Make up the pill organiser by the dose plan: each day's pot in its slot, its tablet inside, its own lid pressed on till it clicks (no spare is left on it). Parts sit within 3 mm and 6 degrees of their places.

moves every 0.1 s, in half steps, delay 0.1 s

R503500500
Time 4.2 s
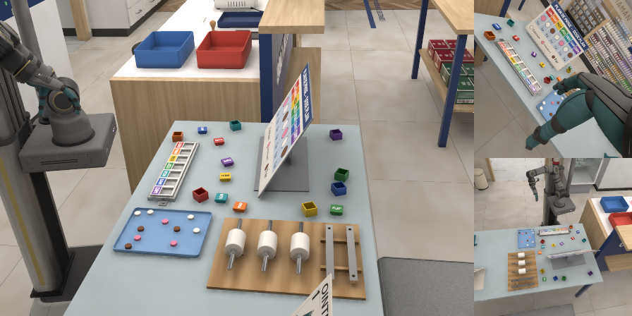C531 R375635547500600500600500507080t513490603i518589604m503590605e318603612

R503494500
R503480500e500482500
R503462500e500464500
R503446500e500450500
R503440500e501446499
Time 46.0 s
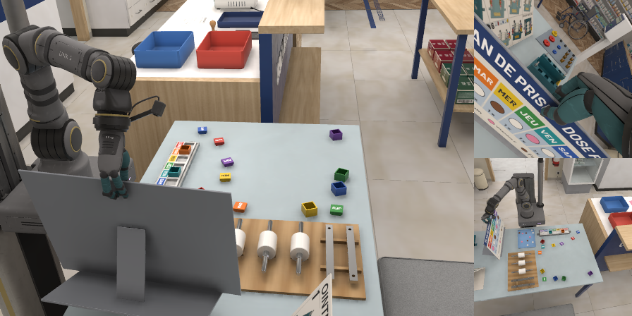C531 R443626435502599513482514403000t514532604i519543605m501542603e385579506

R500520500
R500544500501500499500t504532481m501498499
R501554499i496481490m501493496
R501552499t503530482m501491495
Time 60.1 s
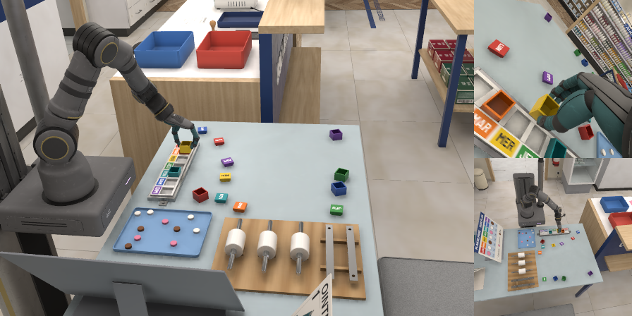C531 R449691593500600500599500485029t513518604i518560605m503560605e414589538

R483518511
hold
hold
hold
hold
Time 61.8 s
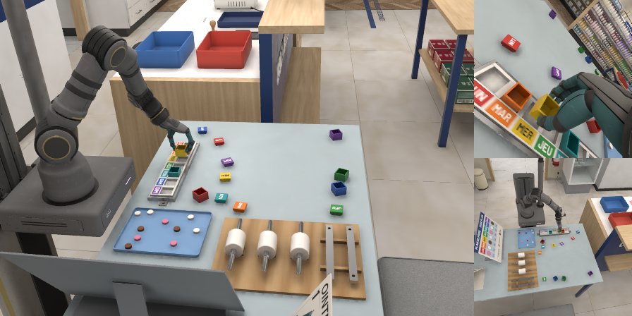C531 R447694594500600500599500484029t513518604i518560605m503560605e417591540

R497512497
R497512497500502500500
R499514499
R500514497
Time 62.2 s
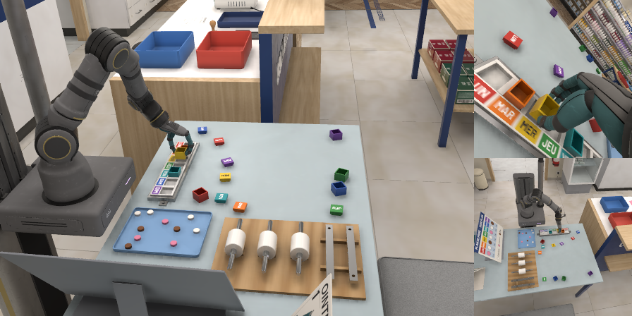C531 R446697594500600500599500484029t513518604i518560605m503560605e418593542

R500514497
R500512497
R501512499
R501512499
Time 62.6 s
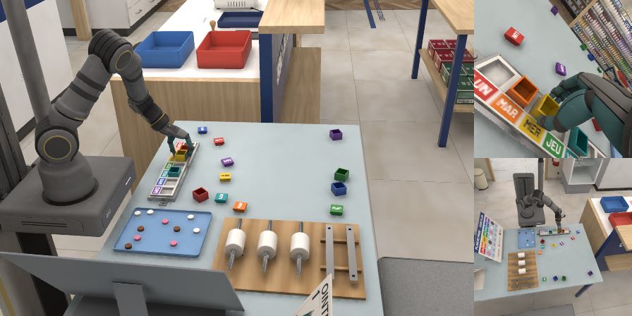C531 R446699594500600500599500484029t513518604i518560605m503560605e419594543

hold
hold
hold
Rt500512498i500492499m500496499
Rt500504500i500497500m500499500
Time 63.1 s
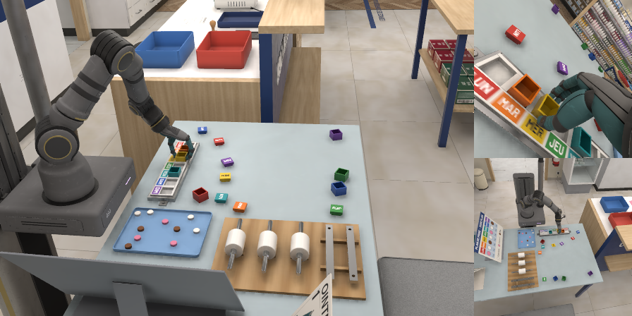C531 R446700594500600500599500484029t513518604i518560605m503560605e420595543

Rt500499500i500501500m500501500
Rt500499500
R500500497t500499500i500502500m500502500
Rt500498500i500503500m500503500
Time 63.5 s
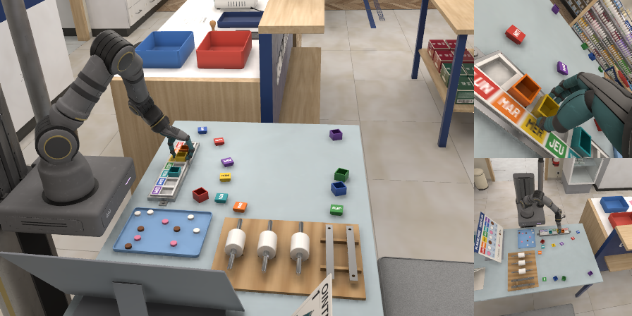C531 R446700594500600500599500484033t512516605i518561605m503562605e420595543

Rt500496500i500504500m500504500
hold
hold
Ri500501500
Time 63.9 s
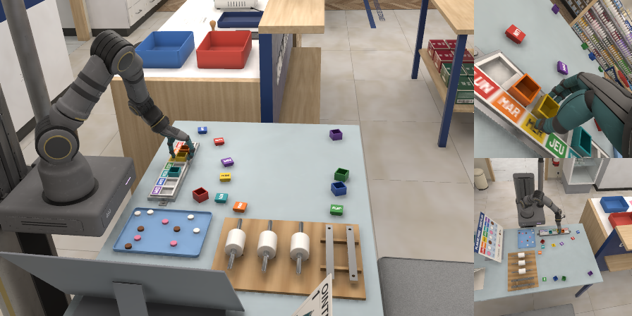C531 R446701594500600500599500484040t512512605i518565605m503566605e420595543

R501494499t500498500i500502500m500502500
R501470499t500494500i500507500m500506500
R507446499500498500500
R530434500500486500500
R557440502500472500500
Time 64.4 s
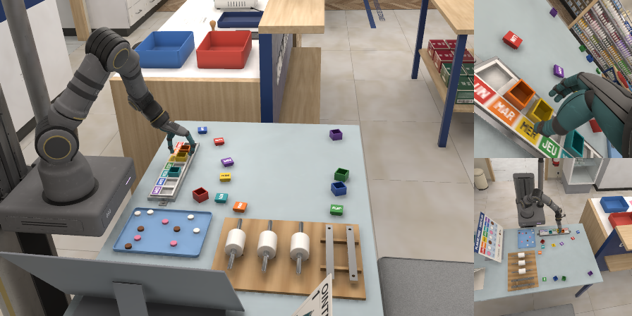C531 R448693594500600500599500486051t512507605i518572605m503571605e416591540

R585456504500458500500
R603472506500450500500
R613482505500446500500e531514460
R615486503501444499500
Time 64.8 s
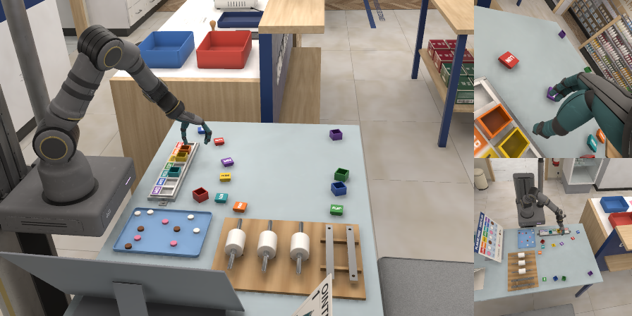C531 R464687595500600499599501514052t512507605i518572605m503572605e417590533

R606488503501448499500
R590490504501456499500
R558494501501472499500
hold
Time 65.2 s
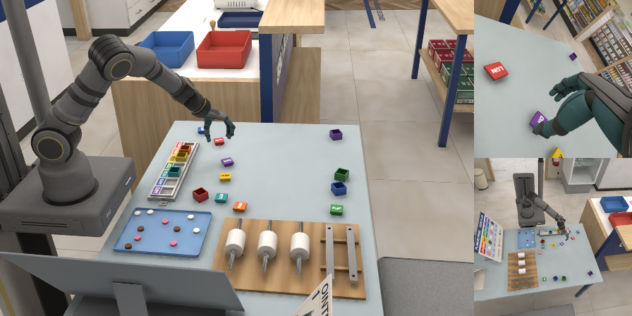C531 R480686596500600499591500540052t512507605i518572605m503572605e424594527

R507498499
hold
hold
hold
hold
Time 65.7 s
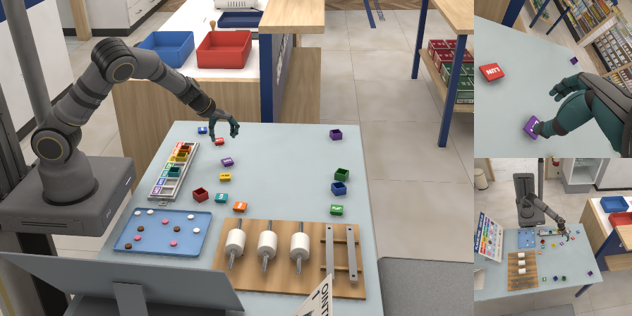C531 R481685596500600500591500542052t512507605i518572605m503572605e424595527

R499500499
R497500500
hold
hold
hold
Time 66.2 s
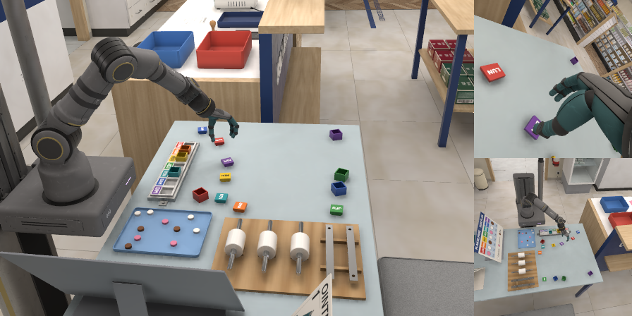C531 R481686596500600500591500542052t512507605i518572605m503572605e424595527

B500499500
B503491500
B509477499
R502498490501500501500 B514463499
B517455498
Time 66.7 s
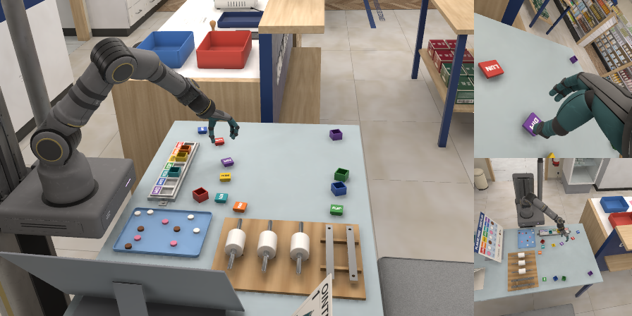C531 R482686590501600500591500542052t512507605i518572605m503572605e426594518

B517454498
B515460499
R500500503 B510472499
B505487500
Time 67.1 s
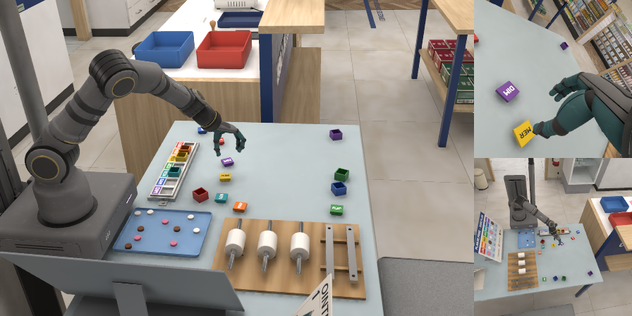C531 R487686571500600500591500541052t512507605i518572605m503572605e430595503

B508497500
B520501500
B535501500
B547500501
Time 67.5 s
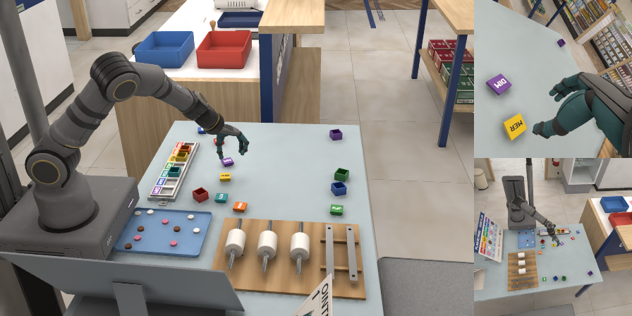C531 R492685568500600500591500541052t512507605i518572605m503572605e438595498

B555500501
B560500501
R500498500 B560500501
B557500501
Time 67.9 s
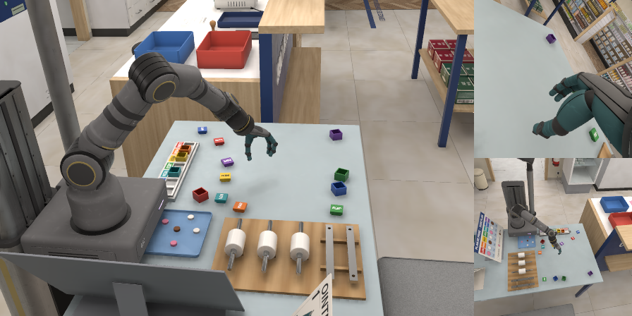C531 R516686564500600500591500542052t512507605i518572605m503572605e463595495

B549500500
B539500500
B525500500
B511500500
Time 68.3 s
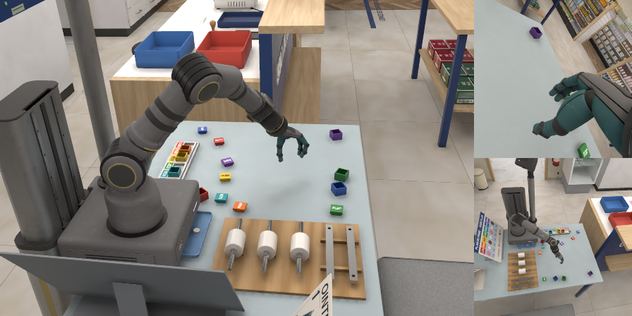C531 R534686562500600500591500542052t512507605i518572605m503572605e477595493

hold
hold
hold
hold
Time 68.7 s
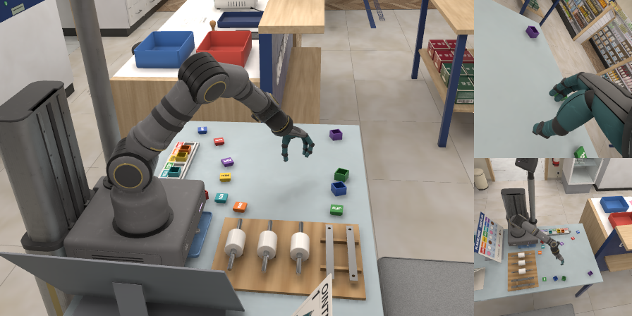C531 R536685562500600500591500542052t512507605i518572605m503572605e480595492

hold
hold
Re493494510
Re479486525
Re470480538
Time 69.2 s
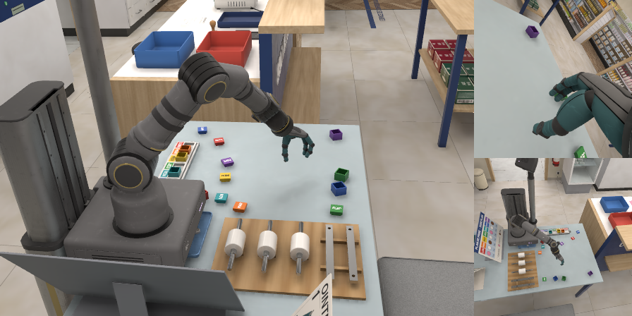C531 R537686561500600500591500542052t512507605i518572605m503572605e479594494

Re466480542
Re466484542
Re469488540
Re470490538
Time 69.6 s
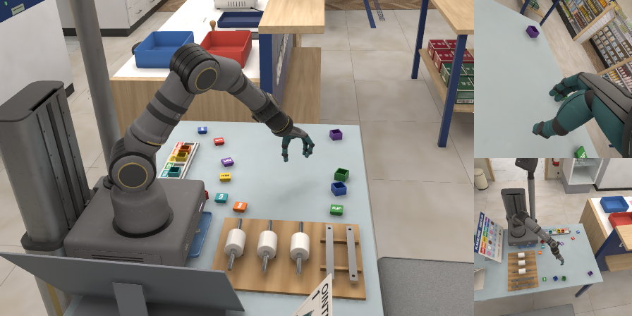C531 R537686561500600500591500542052t512507605i518572605m503572605e473591501

hold
Re485496519
hold
hold
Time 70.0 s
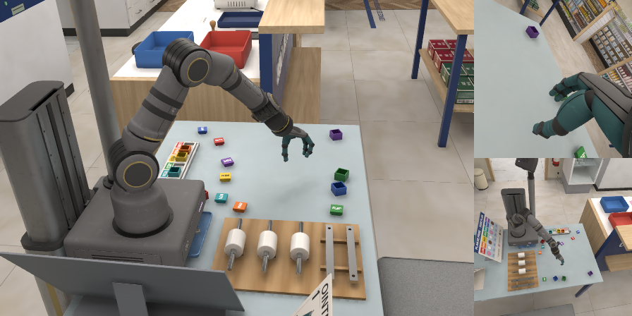C531 R537686562500600500591500542052t512507605i518572605m503572605e470590505

hold
R528500498500486500500
R559500500500472500500
R589502500500458500500
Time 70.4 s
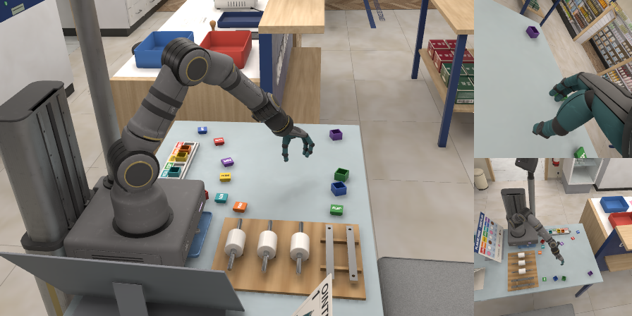C531 R539686562500600500589500546052t512507605i518572605m503572605e474592503

R606500500500450500500
R616496499501446499500
R619494499503444500500
R611496496503450500500
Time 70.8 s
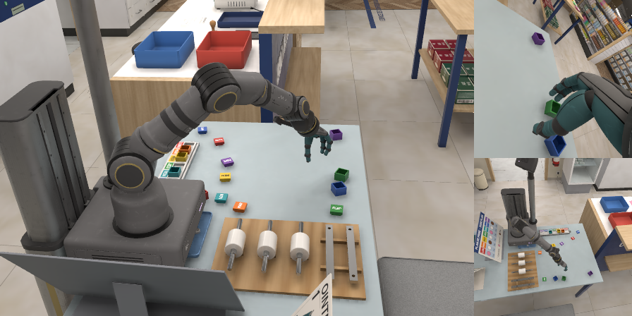C531 R557686562500600498571501570052t512507605i518572605m503572605e493610490

R592500494503458500500
R557502494501472499500
R526502495
hold
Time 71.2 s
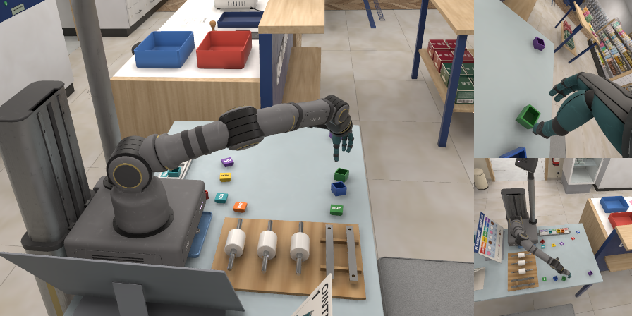C531 R572686562500600499553501585052t512507605i518572605m503572605e499627491

hold
hold
R499522501
R498548504503500500500t501502500i500497500m500498500
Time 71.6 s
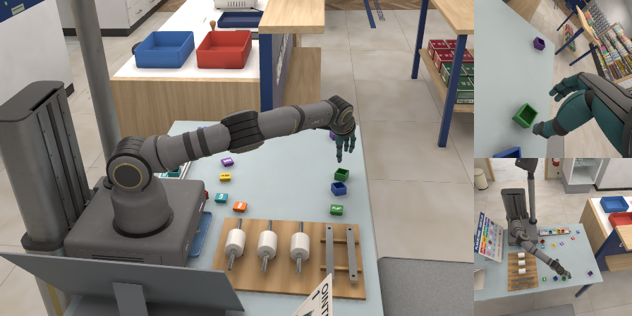C531 R572687562500600499553500585052t512507605i518572605m503572605e499627491

R500568506t501504500
R498570504t500502500i500498500
R499560501t500504500i500497500m500498500
R499548499t500500499i500499500m500499500
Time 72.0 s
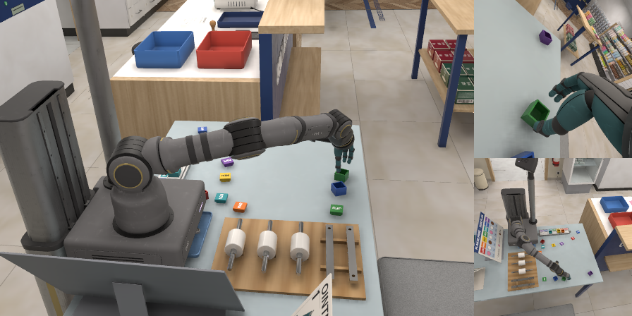C531 R572699563500600501552500585047t513509605i518569605m503570605e500633492

R501528499
Rt500499500i500501500
hold
R499498499t500503501i500497500m500497500
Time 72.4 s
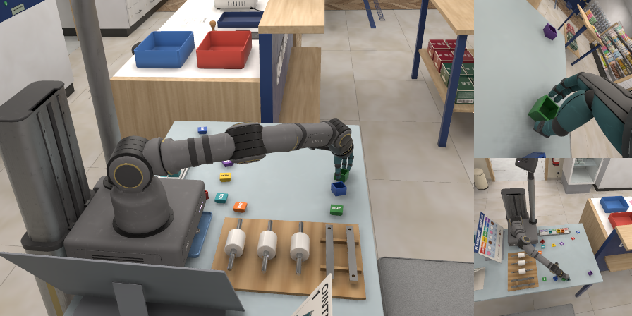C531 R572702563500600501552500585047t513509604i518569605m503569605e500635493

Rt500509500i500491500m500491500
Rt500502500i500499500m500499500
Rt500507499i500496499m500498499
Rt500503500i500496500m500496500
Rt500504500i500495500
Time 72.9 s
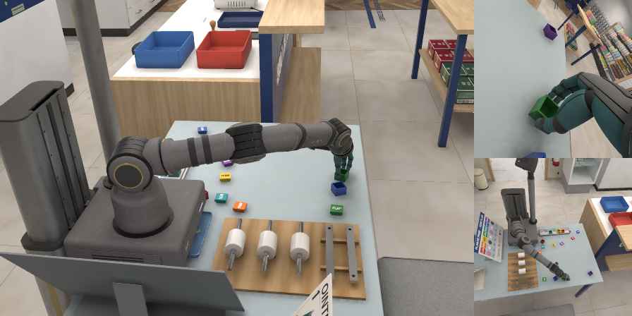C531 R572702563500600501553499585036t513516604i518564605m503565605e500635493

Rt500503500i500496500
Ri500499500m501500500
Rt501509498i500496499m500499499
Rt501515496i499492498m500497498
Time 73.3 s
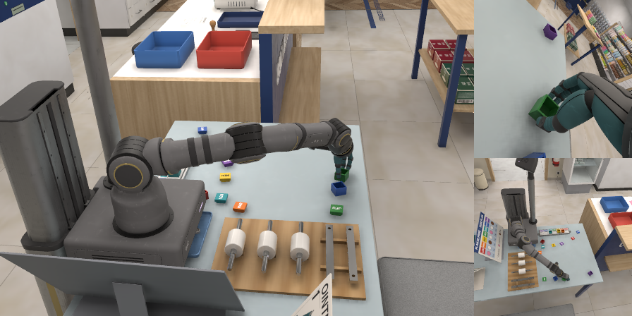C531 R572702563500600501552499585031t513517605i518561605m503561606e500635493

Rt501516496i499491498m500495498
Rt501515497i499489498m500494499
hold
hold
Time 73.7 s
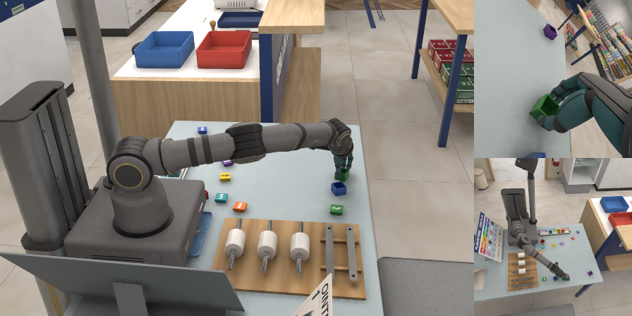C531 R572702563500600501552499585029t513519604i517561605m503561605e500635493

Rt501515496
hold
R500494497
R499464499
R497430500
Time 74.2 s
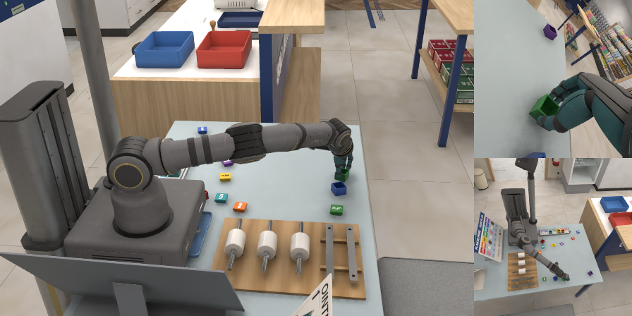C531 R572702563500600501552499585029t513519604i517560605m503561605e500634493

R490396504e492448488
R478378509
R458378519500504500500
R439388531500508500500
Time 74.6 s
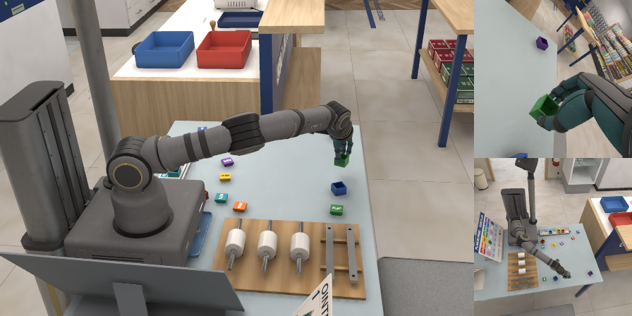C531 R570684564500600501553499585029t513519604i517560605m503561605e498623490

R418408543499522501500
R402428552499534501500
R390448558500540500500
R384462560500538500500
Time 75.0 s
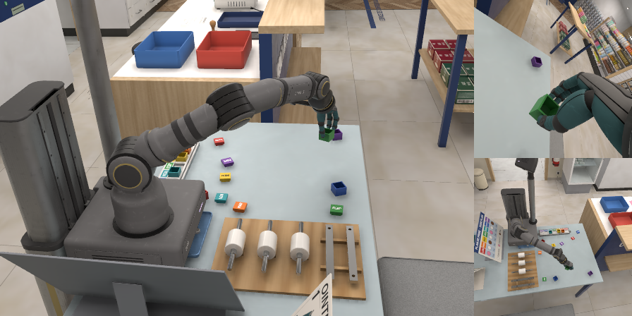C531 R555669573500600500564500577029t513519604i517560605m503561605e488604494

R382470557500536500500e420426549
R382472557500536500500e423440549
R377476553501536501500
R375480550501536501500
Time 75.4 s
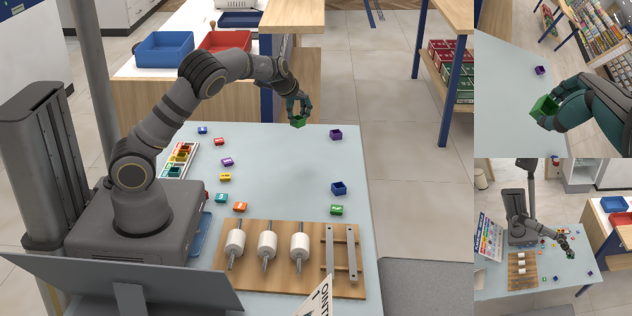C531 R534663583501600500580499560029t513519604i517560605m503561605e474592502

R371484540501536501500
R370488533500538500500
R367494521499536501500
R366500514499536501500
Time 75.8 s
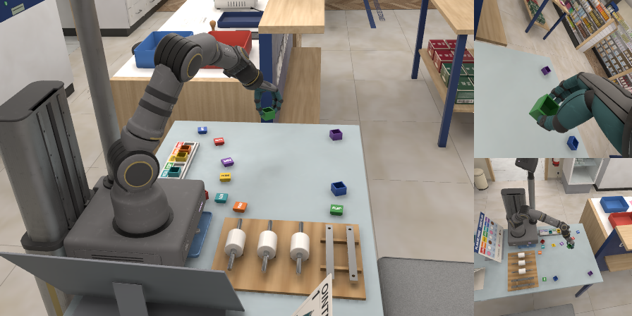C531 R511661591501600500591499541029t513519604i517560605m503561605e462586509

R365508504500534500500
R367512494500534500500
R368518483500534500500
R368522475499534501500
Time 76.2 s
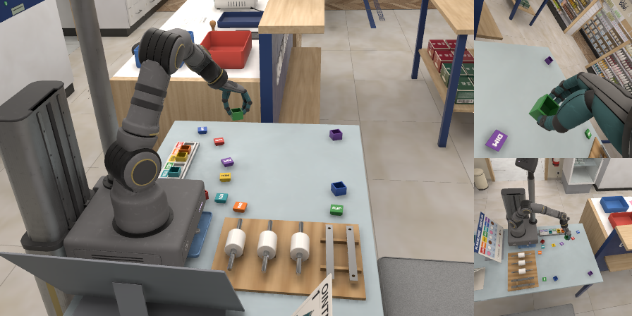C531 R487663592501600500598499521029t513519604i517560605m503561605e453585512

R370526470499532501500
R373530468499534501500
R377542467499538501500e486516538
R385556467499538501500e491526552
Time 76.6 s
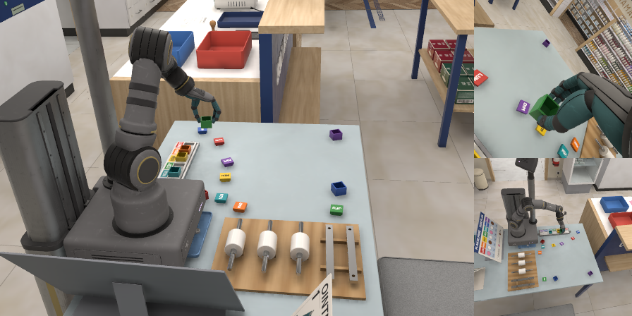C531 R464667588501600500600499501029t513519604i517560605m503561605e449585516

R402580473499528501500e495534559
R423598478e495540562
R451606485e499544561
R476598489e502542552
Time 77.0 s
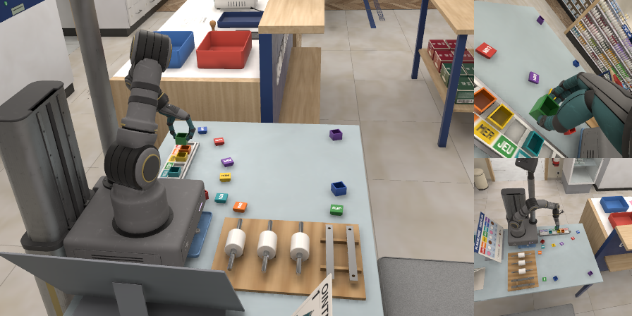C531 R447682584500600499599499485029t513519604i517560605m503561605e448592527

R492566494501500501500t500515496i500490497m500494498e503530533
hold
hold
hold
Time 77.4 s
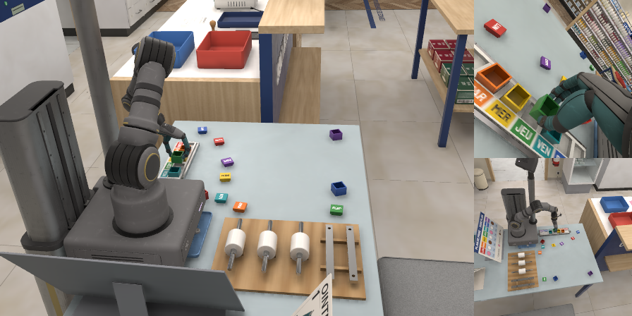C531 R445693583500600499599500485029t512519604i517560605m503561605e448596531

hold
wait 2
R504498499
hold
hold
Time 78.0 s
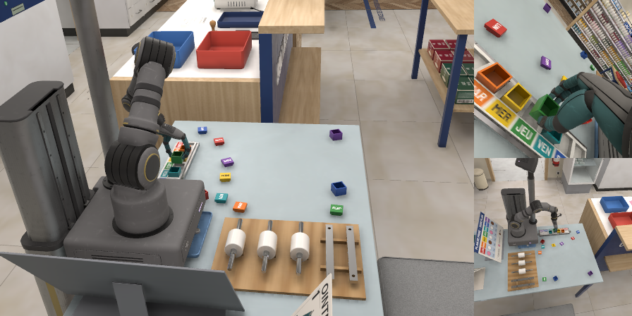C531 R445693583500600499599500485029t512519604i518560605m503560605e448596531

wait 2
R501502499
R500508497
R499512499500502500500
R499512499
